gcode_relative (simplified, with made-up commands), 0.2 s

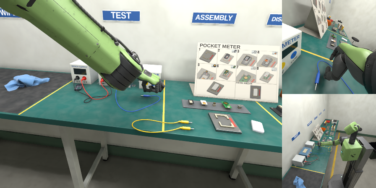R 379 -594 38, 13 -20 -97, -47 -88 12, 15, tips 17 26 107, 17 68 108, 6 44 76, -10 40 66. Base. Camera -283 -375 367, 88 -20 -44, -21 -98 3

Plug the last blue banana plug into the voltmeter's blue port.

G91 G1 X-0.3 Y0.1 Z0.7 A0.2 B0.1 C-0.3 S13.2
